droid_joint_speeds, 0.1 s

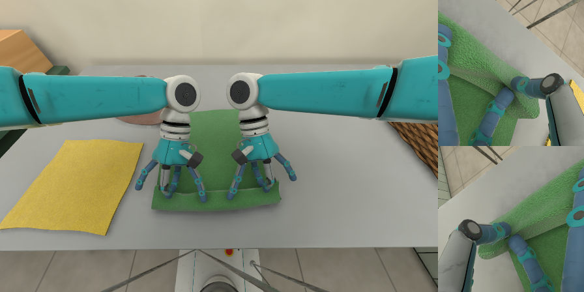R joints 46 9 -70 58 75 -104 41, 283 -105 46, -64 -21 -74, 71 20 -67, 1, tips 0 -9 121, 83 0 119, 0 5 118, -75 0 122. L joints 44 13 -69 64 78 -102 49, 270 109 45, -66 14 -74, -73 10 67, 1, tips 0 9 121, 76 0 122, 0 -5 118, -75 0 122. Torso joints 591. Base. Head 0 54. Camera 149 0 395, 58 0 -81, 0 -100 0

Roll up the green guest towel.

[0.17, -0.49, 0.01, -1.27, 0.10, -0.06, -0.60, 1.00, 0.000, 0.000, 0.000, 0.000, 0.000, 0.000, 0.000, 0.000, 0.000, 0.000, 0.000, 0.000, 0.14, -0.38, 0.02, -1.04, 0.14, -0.11, -0.49, 1.00, 0.000, 0.000, 0.000, 0.000, 0.000, 0.000, 0.000, 0.000, 0.000, 0.000, 0.000, 0.000, 0.000, 0.000, 0.000, 0.00, 0.00, 0.00]
